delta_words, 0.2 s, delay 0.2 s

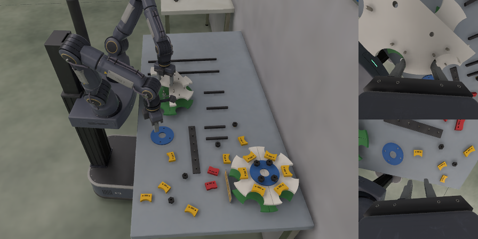R -119 944 819, 0 100 0, 37 0 -93, 30. L -91 1041 1237, 0 100 0, 89 0 -46, 66. Base. Camera 2036, -1 74 67, 100 1 0

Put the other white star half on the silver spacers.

R right 0 L left 74 down 3 near 52 cw 26 close 12 B500500500
